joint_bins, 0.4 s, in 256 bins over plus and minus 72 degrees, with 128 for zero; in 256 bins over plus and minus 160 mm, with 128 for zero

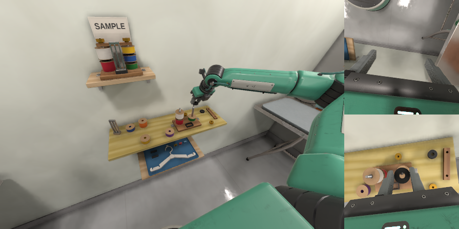R joints 123 66 -119 112 -98 64 45, 619 -367 155, 49 3 -87, 4 -100 -1, 35. L joints 1 87 23 129 103 -110 41, 365 437 174, 0 0 -100, 0 100 0, 110. Torso joints 587. Base. Head -21 38. Camera 134 -30 510, 73 -29 -62, -36 -93 0

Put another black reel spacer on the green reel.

128 126 127 127 126 128 132 77 128 128 128 128 128 128 128 255 128 128 128 128 128 128
